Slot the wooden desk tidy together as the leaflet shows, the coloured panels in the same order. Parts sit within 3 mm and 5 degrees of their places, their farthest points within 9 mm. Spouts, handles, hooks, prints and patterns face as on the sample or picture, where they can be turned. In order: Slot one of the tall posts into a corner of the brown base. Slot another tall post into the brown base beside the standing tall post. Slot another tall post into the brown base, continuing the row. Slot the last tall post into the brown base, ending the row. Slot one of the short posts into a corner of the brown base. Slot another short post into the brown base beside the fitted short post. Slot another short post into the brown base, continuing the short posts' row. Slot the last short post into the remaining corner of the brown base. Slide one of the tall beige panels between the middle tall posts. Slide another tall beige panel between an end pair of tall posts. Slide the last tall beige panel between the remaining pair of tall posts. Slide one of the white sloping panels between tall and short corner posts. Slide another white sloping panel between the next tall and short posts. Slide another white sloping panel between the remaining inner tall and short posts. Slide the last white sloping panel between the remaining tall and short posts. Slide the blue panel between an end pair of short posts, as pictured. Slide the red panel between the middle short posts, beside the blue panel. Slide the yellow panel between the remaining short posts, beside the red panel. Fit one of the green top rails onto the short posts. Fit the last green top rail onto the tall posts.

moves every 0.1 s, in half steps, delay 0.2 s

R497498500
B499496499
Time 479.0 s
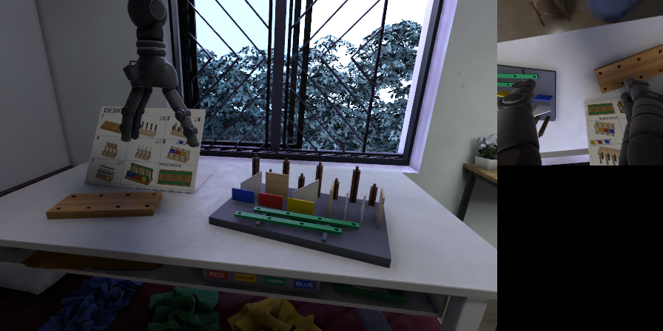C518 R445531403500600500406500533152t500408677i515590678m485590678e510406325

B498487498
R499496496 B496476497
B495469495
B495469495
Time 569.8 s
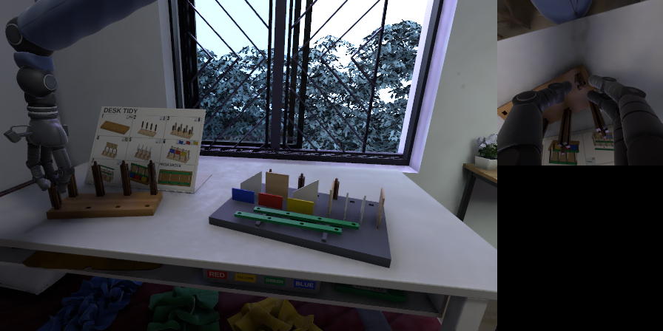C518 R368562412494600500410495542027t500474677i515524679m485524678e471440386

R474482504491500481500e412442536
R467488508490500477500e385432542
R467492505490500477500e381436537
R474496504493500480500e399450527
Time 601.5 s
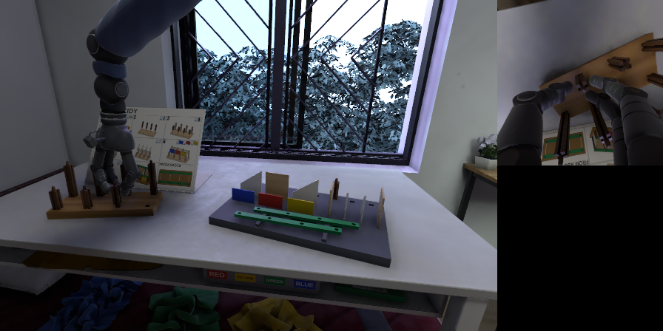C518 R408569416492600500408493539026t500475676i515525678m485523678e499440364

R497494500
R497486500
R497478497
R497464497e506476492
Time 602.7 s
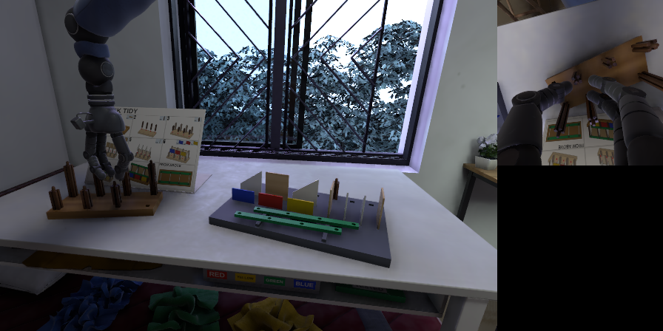C518 R404559416505600495408507539027t500475676i515524678m485524678e483426376

R484500500497500487500
R492508499498500491500
R496516498
R497516500
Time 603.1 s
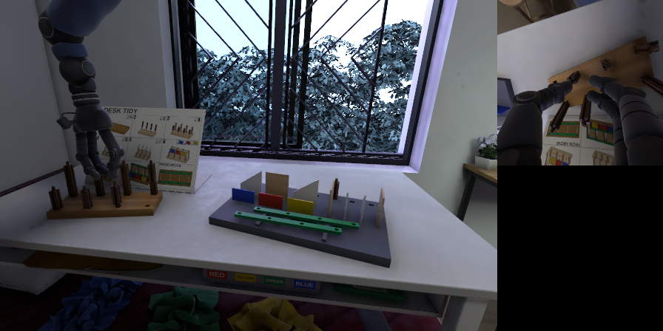C518 R401559417517598492409519538027t500475676i515524678m485524678e470421383

R496514498
R496510498
R497512497
R499516498t500499501
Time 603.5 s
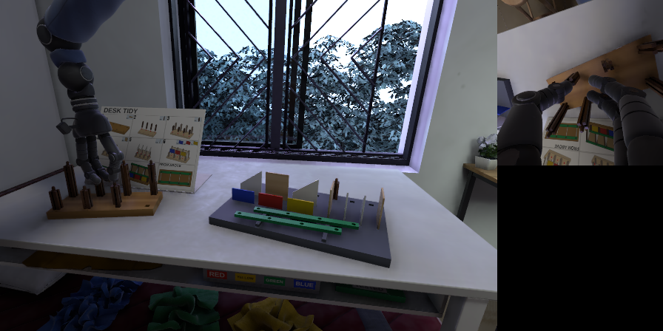C518 R401562417518598492410520538026t500475676i515524678m485524678e469423384

R499520498
R499522498t500497502
R499520498
Rt500497503
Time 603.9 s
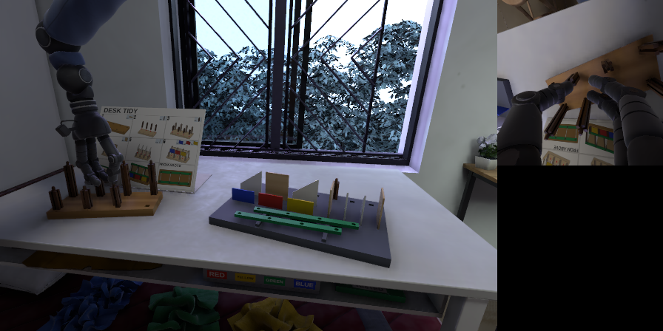C518 R401564417519598492410521538025t500476675i515524678m485524678e468425385

Rt500497503
hold
Rt500497502
hold
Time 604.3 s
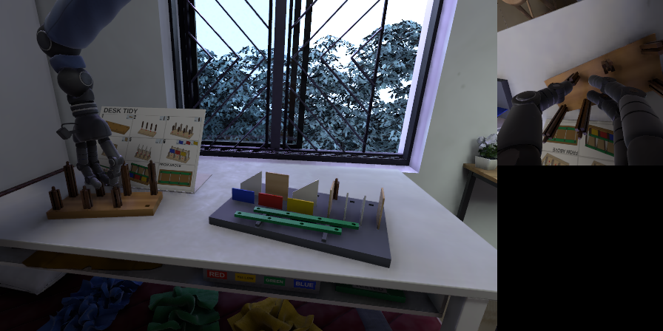C518 R401565417519598492410521538027t500475677i515524678m485524678e468425385

R499506498
R499502498t500498501
R499496496
R499492496
R499490498
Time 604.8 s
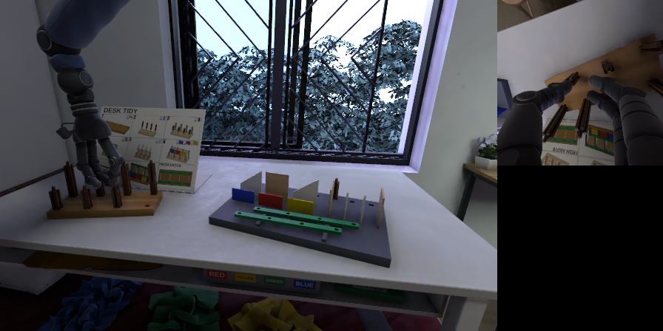C518 R401564417519598492410520538028t500474677i515524678m485524678e468425385

R499486498
R499480498t500501499
R502474499t500502499
R514460501e515472484
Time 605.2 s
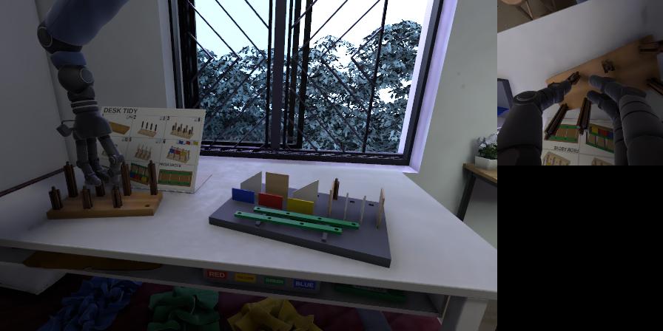C518 R401562417518598492410520538029t500473678i515524678m485524678e470423384

R532450504501502502500e520444472
R563450506500506503500e531426457
R587458506501506504500e556446443
R602470507501506504500e574476438
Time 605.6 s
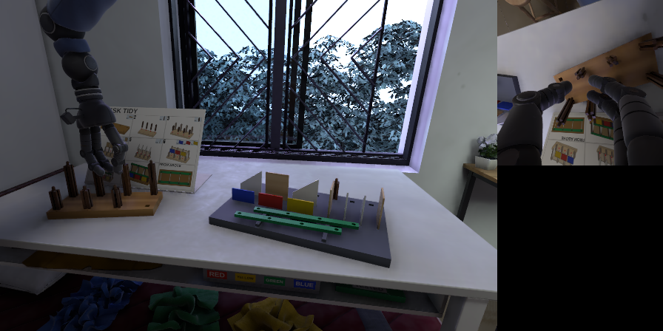C518 R408553418517598492410519540027t500474677i515524678m485524678e474412378

R609484509501508504500e582506439
R608492512501508504500e582520439
R607496510503508503500e577522439
R607496510503508503500e568516441
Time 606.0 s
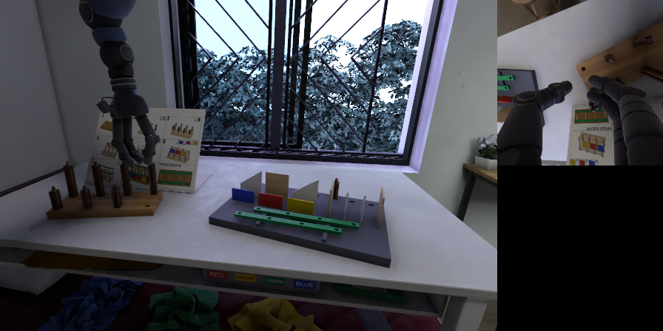C518 R434549420512599492412514545027t500474677i515524678m485524678e491410364

R607496507503508503500e559510443
R609496509503508503500
R609496509503508503500
R609496509503508503500e543512449
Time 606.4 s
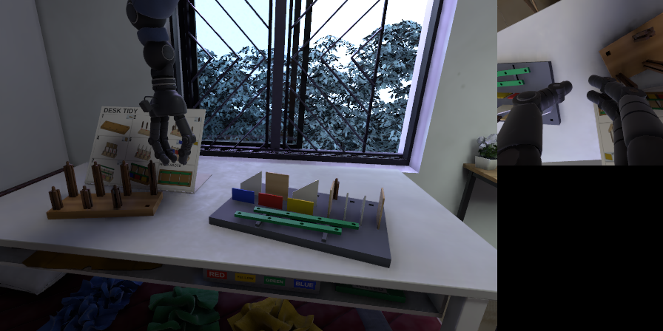C518 R454549422509599493414511550027t500474677i515524678m485524678e504412352

R607498507501508502500e537510454
R609496509501508502500e534512457
R606496509503506503500e533512458
R609496509503506503500e534526460
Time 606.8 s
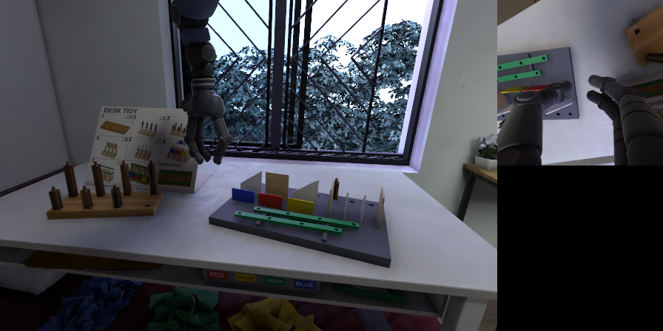C518 R480549425505600494417508555027t500474677i515524678m485524678e513414341

R609496509504508502500
R610498508503508503500
R609496509503508503500
R609494509504508502500e520530480
